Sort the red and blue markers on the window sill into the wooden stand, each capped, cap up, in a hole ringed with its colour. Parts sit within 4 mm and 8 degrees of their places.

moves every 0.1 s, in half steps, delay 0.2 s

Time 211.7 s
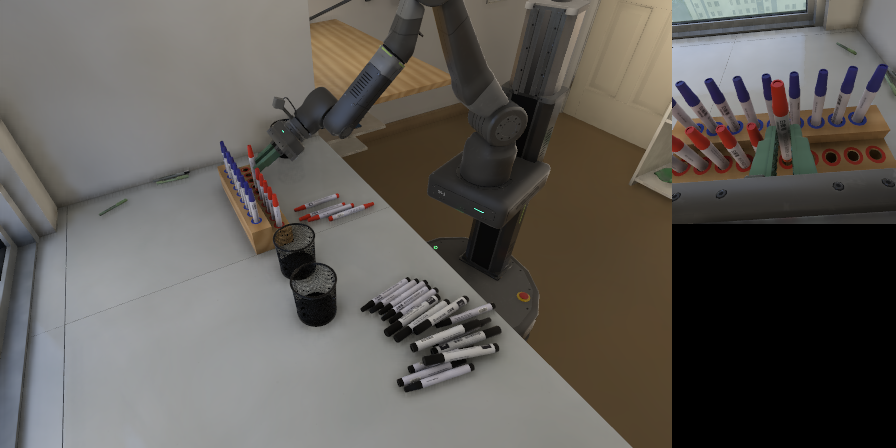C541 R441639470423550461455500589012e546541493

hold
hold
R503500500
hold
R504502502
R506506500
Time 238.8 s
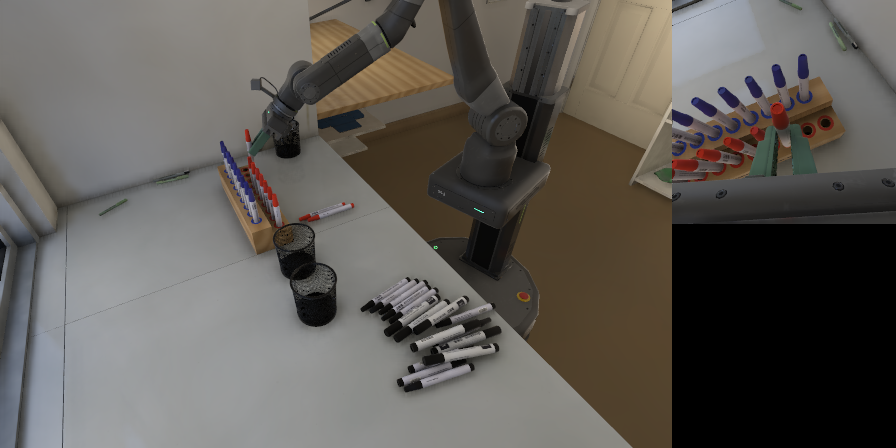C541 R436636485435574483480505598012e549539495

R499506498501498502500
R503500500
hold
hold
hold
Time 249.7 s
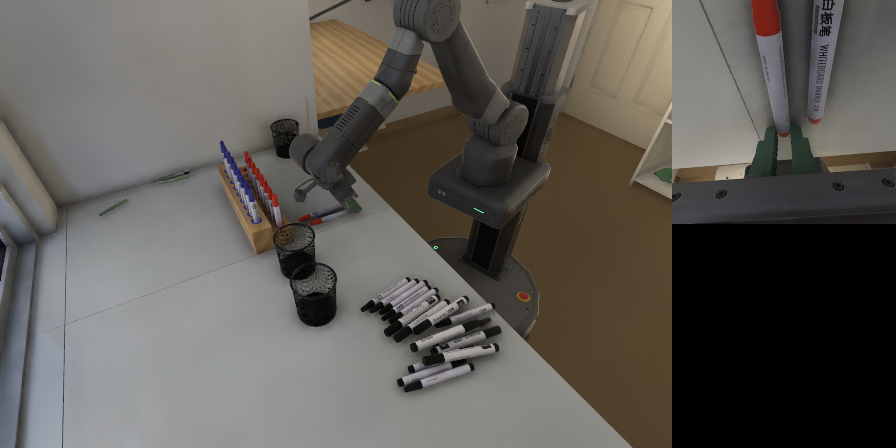C541 R506668462545587522457500590014e542552468

hold
R500498500
R482498491
R460498481
R441498471
R436500471
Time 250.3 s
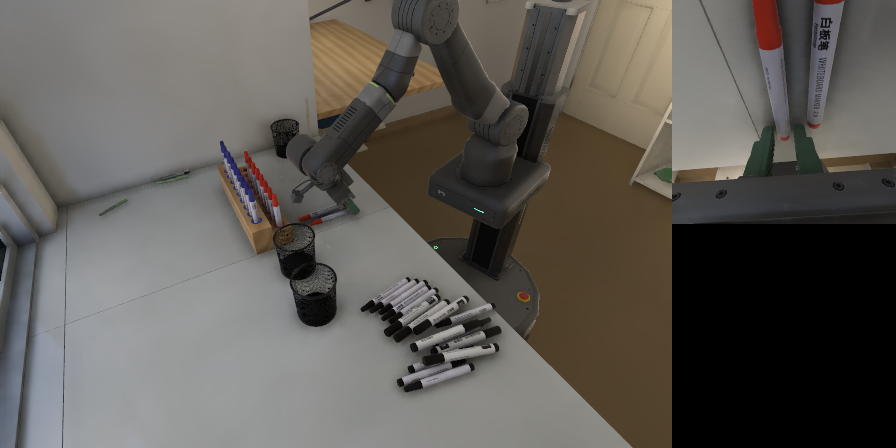C541 R500668459545587521457500590020e540554467

R453500479
R475498489
R492498496
hold
hold
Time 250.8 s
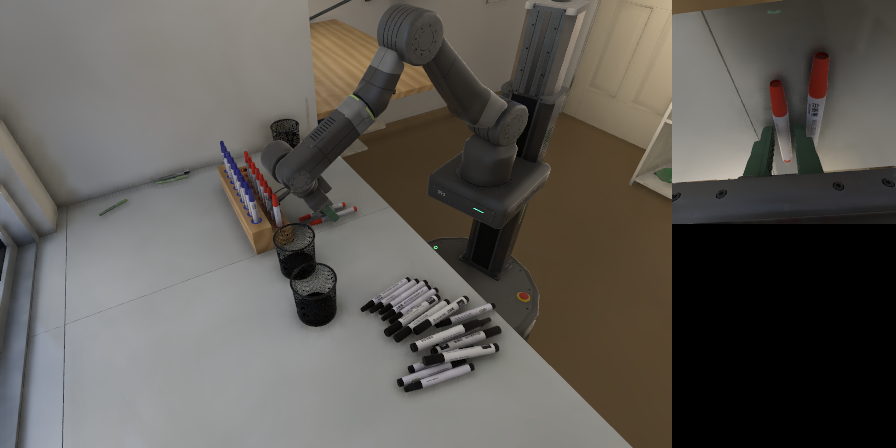C541 R490668454545587521457500590020e534561465

R503498500500500500480
hold
hold
hold
hold
hold
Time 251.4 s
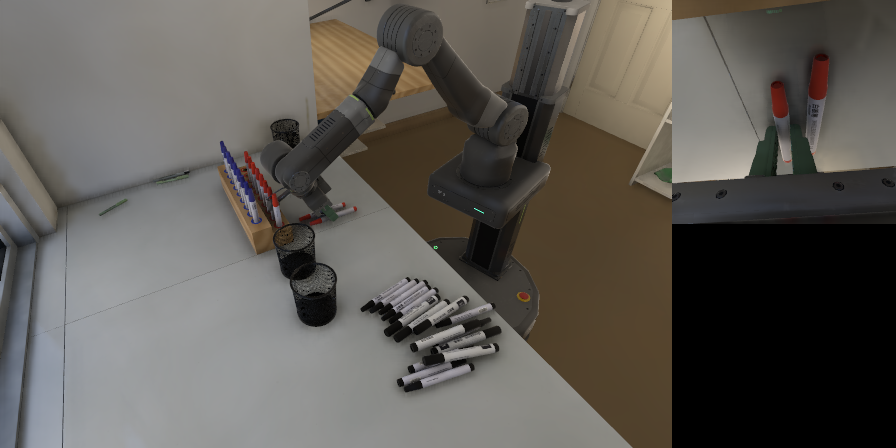C541 R491668454545586521457500590012e534561465

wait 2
R501480502
R500462503498500504500
R492452506496502514500
R485450513497502524500
R477454517497502531500
R471460519496504535500
R468464522494504536500
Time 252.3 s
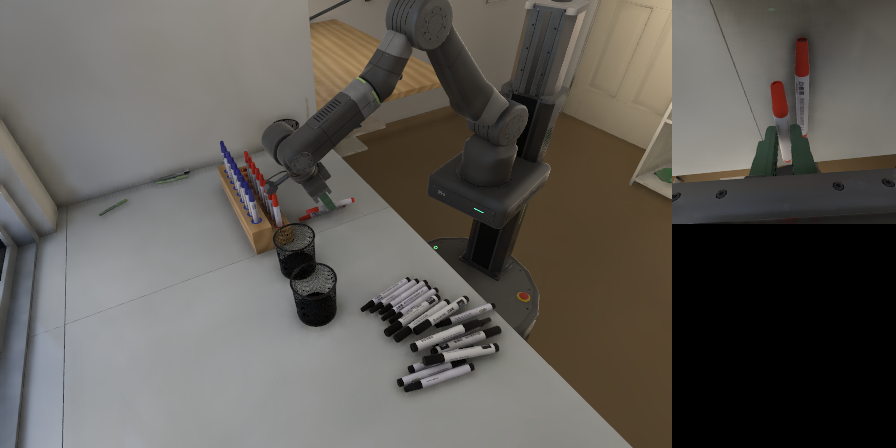C541 R488658456534592519458497591012e542551470

R467466523494502536500
R467468523494502536500
R465470524494502536500
R464474525494502536500
R464474525494500536500
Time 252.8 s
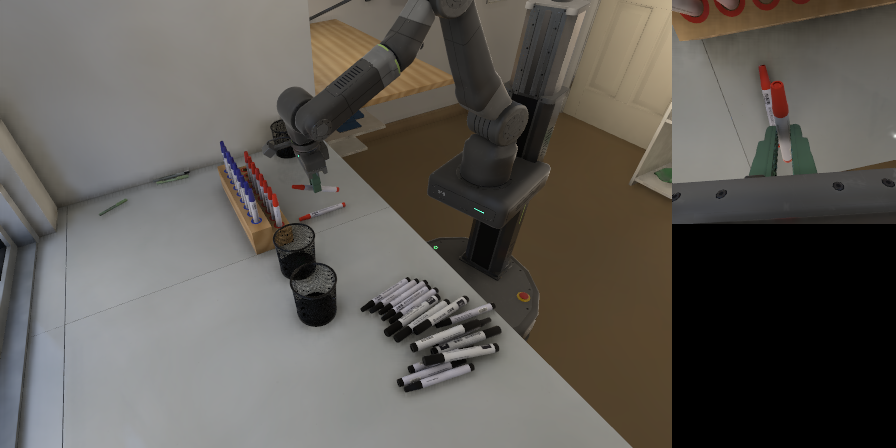C541 R478648462501599513464488593012e553540479

R462474527494500536500
R459476526491500536500
R458478528489500536500
R458478531489500536500
R453478532489498536500
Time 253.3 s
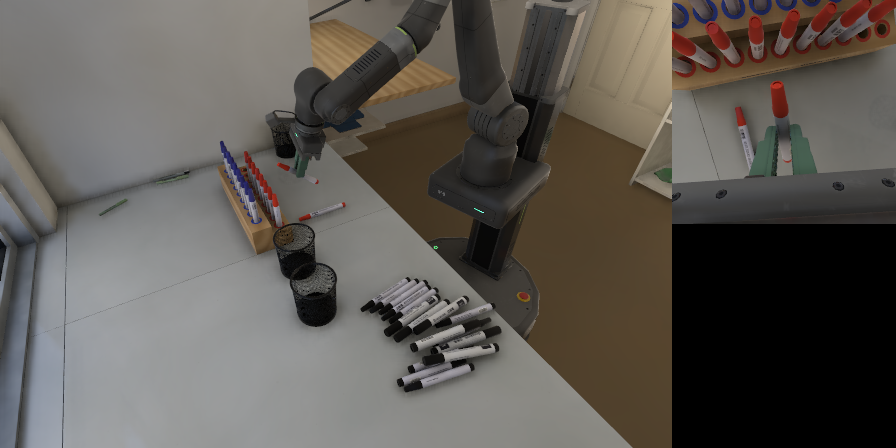C541 R466641471464593505470484594012e560534486

R452480533489496536500
R450482534486496533500
R449484535485496531500
R448488534483496533500
R448490534482494531500
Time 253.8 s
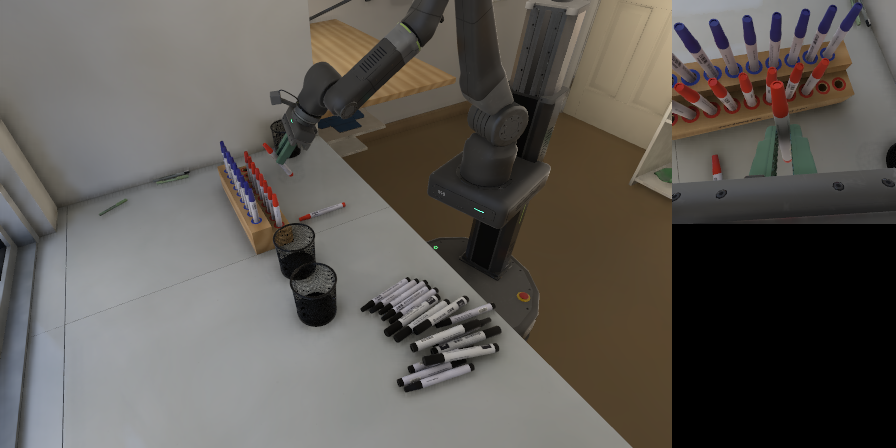C541 R453637479439579494472486595012e559534492

R446492535481492527500
R443494535479492525500
R446500530480492522500
R454506523484492519500
R468510514489494512500
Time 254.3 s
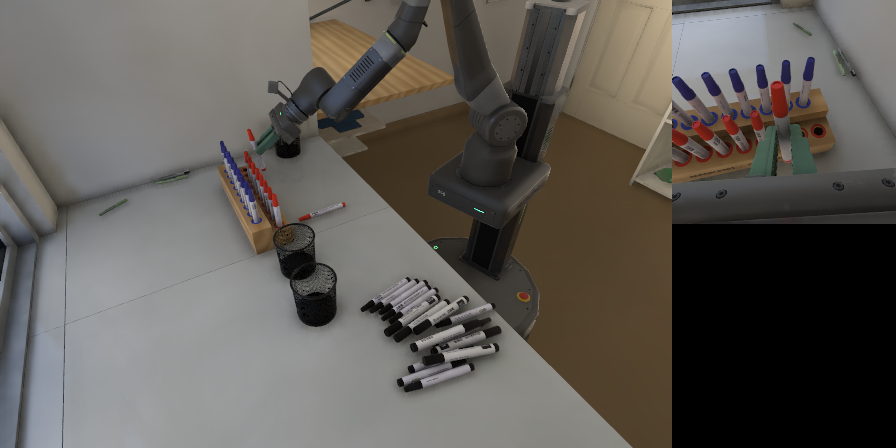C541 R438636488422558477469496595012e548539500

R480514507492496506500
R491512502
R499508498
R502502499
hold
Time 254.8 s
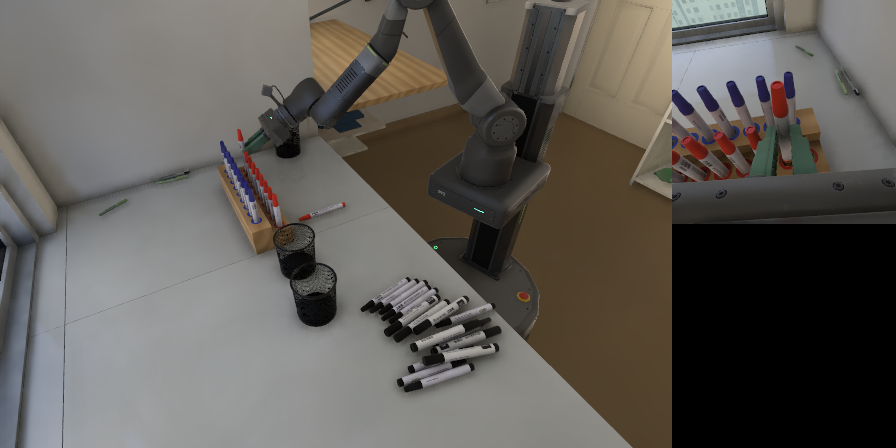C541 R430639491419550469465501594012e540544502

hold
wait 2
R506498500
R506502500
R503506500
R502510499
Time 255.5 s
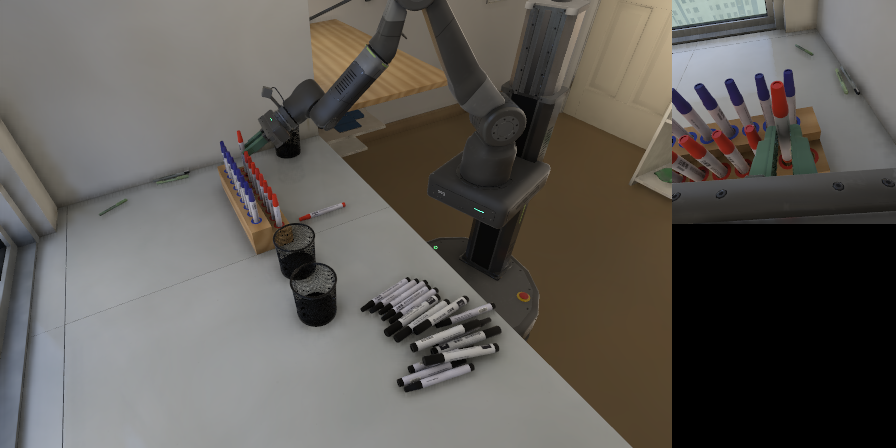C541 R431640491419550470465501594012e540544502

R503510500
R503508500
R503508500
R503508500
R503510500
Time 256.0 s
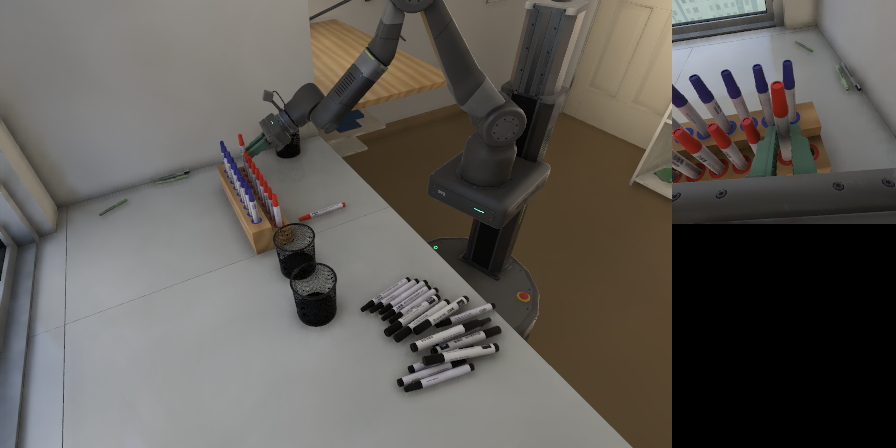C541 R431643491419550470465500594012e538545501

R503510500
R503508500
R503508500
R503510500
R502510499
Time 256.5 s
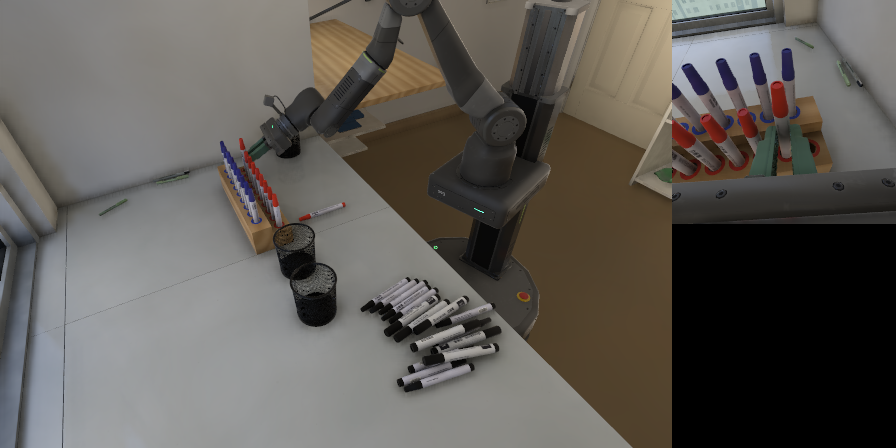C541 R431646491419550469465500594012e537547501

R502508499
R503508500
R503508500
R503508500
R503508500
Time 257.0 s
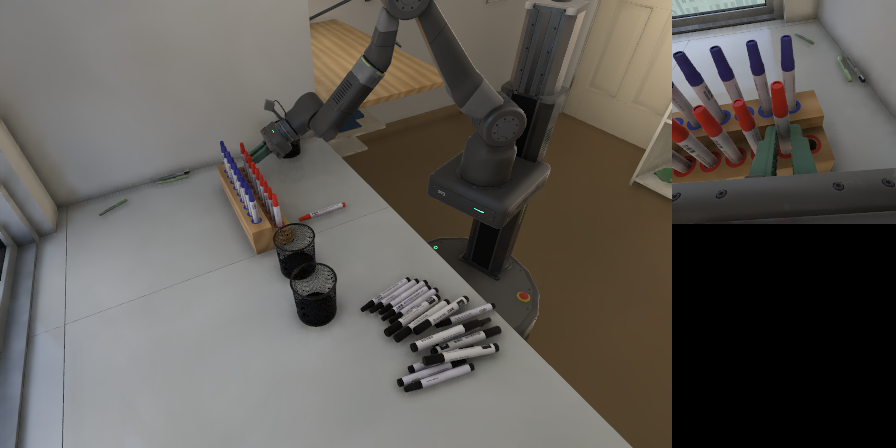C541 R431649491419550470465501594012e535549501

R503506500
R503502500
hold
hold
R503498500500500500510
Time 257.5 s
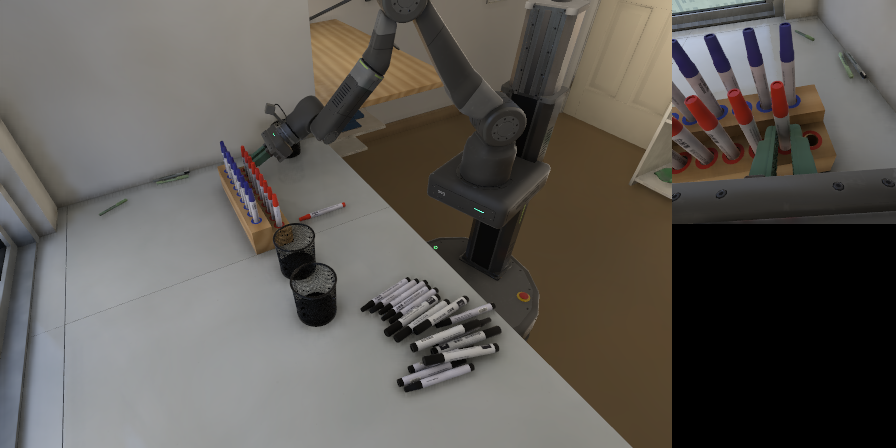C541 R431651491419550469465500594012e534549500

R503498500500500500508
hold
hold
hold
hold
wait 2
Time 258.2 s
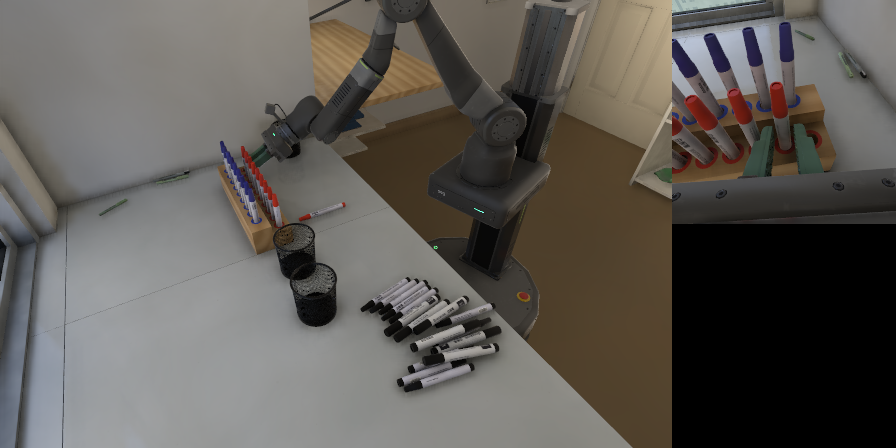C541 R431651491419550470465501594020e534549500

R514484504
R529472507502500499500
R543470501508502494500
R548474488514506486500
R549482477519506479500
R547490468522506476508
R544496468522506473500
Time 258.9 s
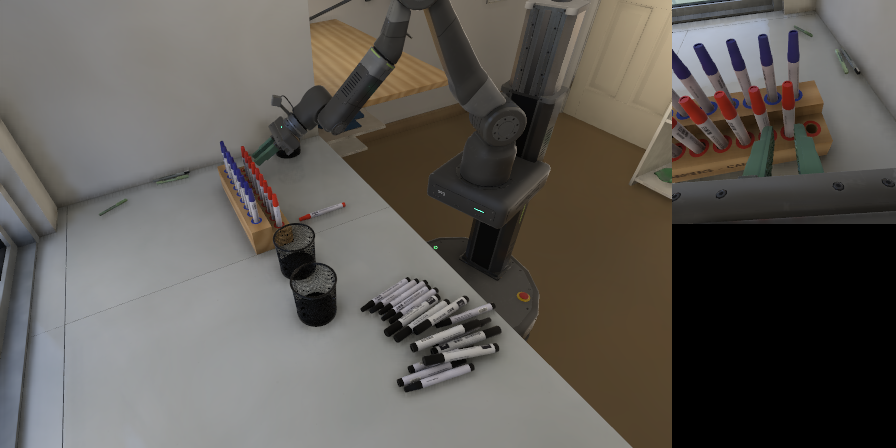C541 R441645489424561477468495595020e546540498

R543496467519506473500
R541498468518506472500
R541502465517504470500
R540504464515502469500
R540504466514502467500
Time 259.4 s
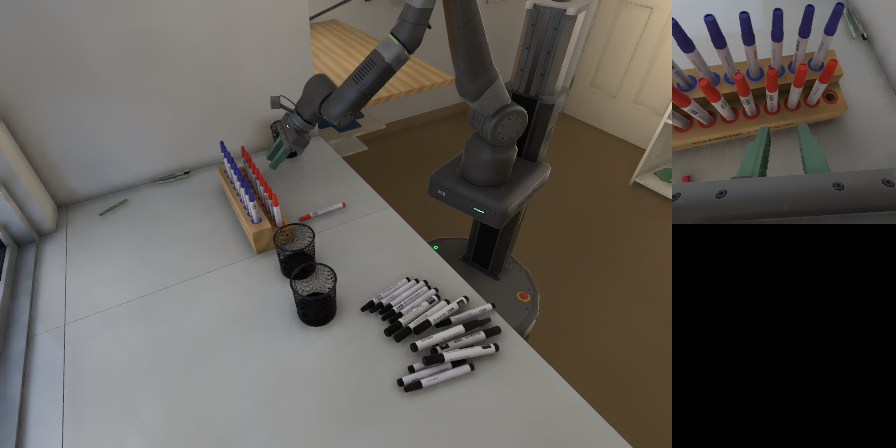C541 R451644481440579493470486594028e555536491

R540504466513502466500
R540504466511502464500
R538506468511502464500
R537506469510500463500
R535508470509500461500
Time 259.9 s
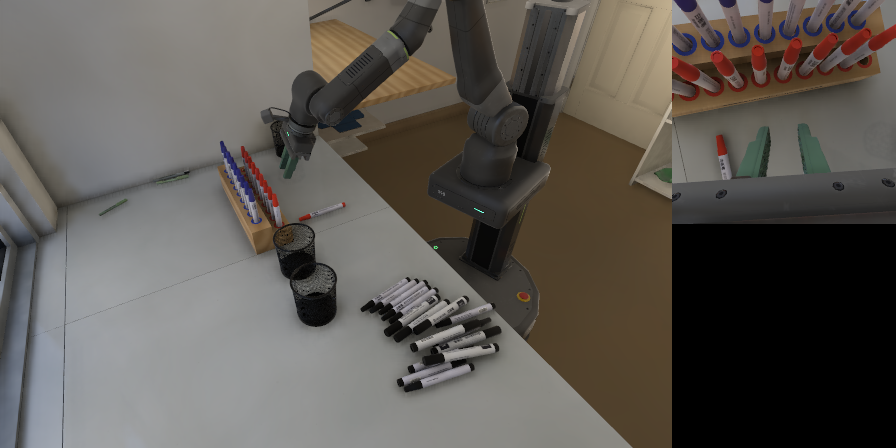C541 R462646471468595504467484593028e554538484

R534510472507500462500
R532510473506498464500
R532510473506498464500
R531512474506498464500
R529516475506496464500
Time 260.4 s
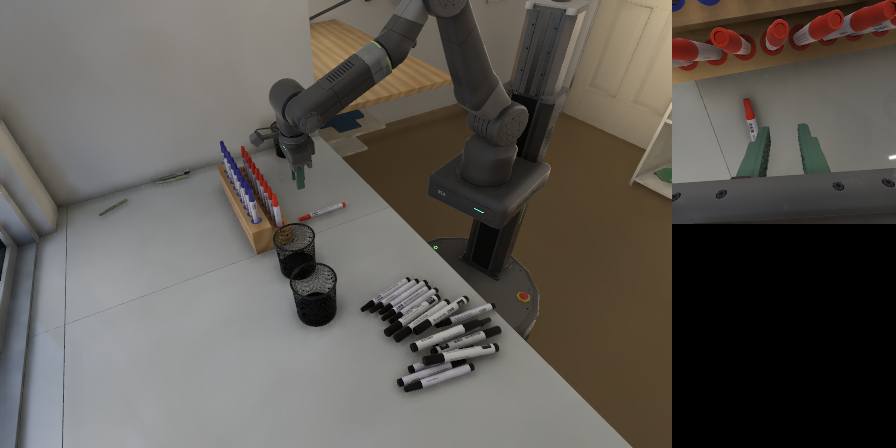C541 R471649462507599513461491592028e545546477

R527516480504496468500
R524516485502498472500
R518516490503498479500
R512518495502498487500
R509512498502500493500
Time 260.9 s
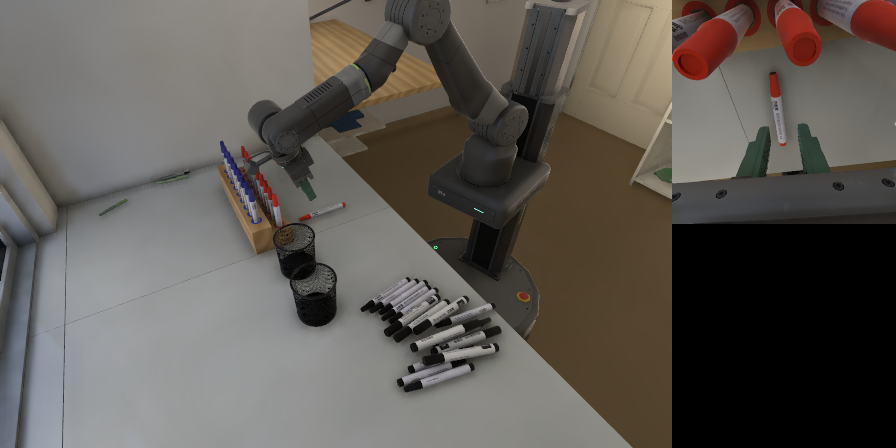C541 R477653457532593517457499590028e536556470

R506508500
hold
hold
hold
R511514507
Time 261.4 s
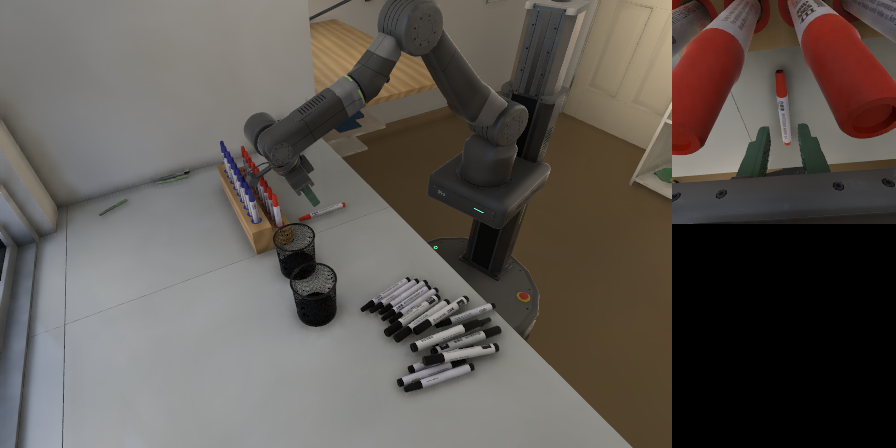C541 R478656457537591518457500590028e535557470

R520532512
R523540512
R522540510
R516532507
R511524504498500501500
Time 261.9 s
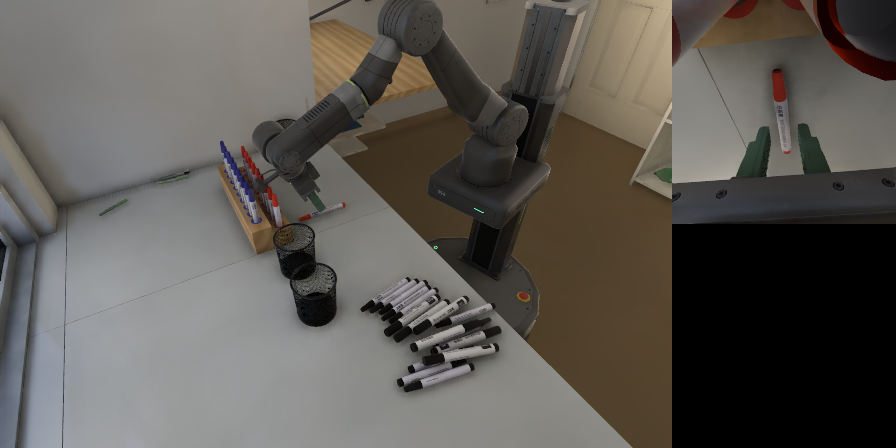C541 R483665459537591518457500590028e534558469

R507516502
hold
R503502500
R503500500500500500472
hold
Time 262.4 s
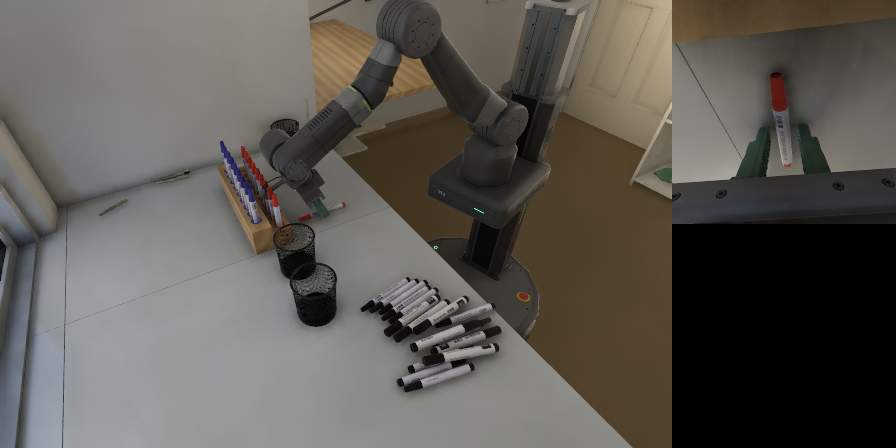C541 R484668460536592517457500590028e534558469

hold
hold
hold
hold
hold
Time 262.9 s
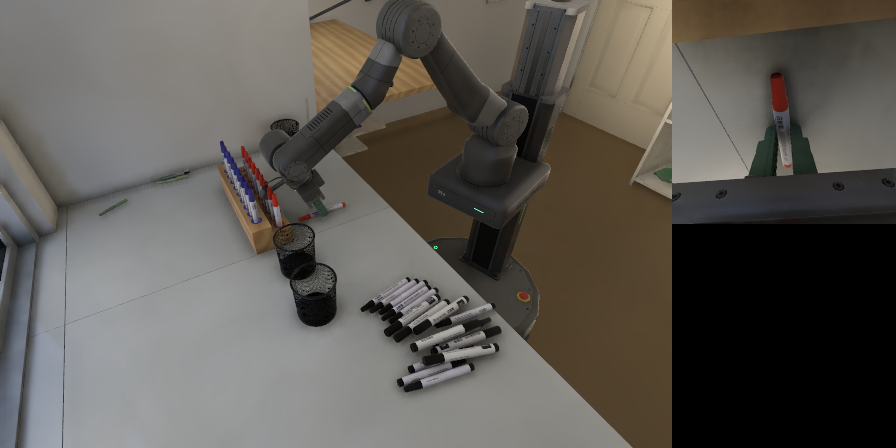C541 R484668460536592517457500590012e534559469

hold
R501482502
R500462503500500503500
R494452508496502511500
R485450513492504522500
R477452519490504529500
R473458523492506533500
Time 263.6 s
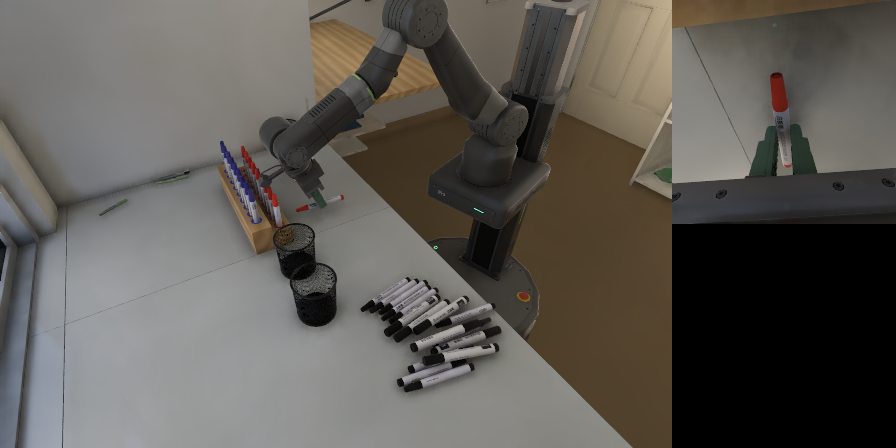C541 R482659461528595514458499591012e539552473

R468464524492506533500
R467468526492504533500
R465470527490504535500
R464470528491506536500
R464472528491506536500
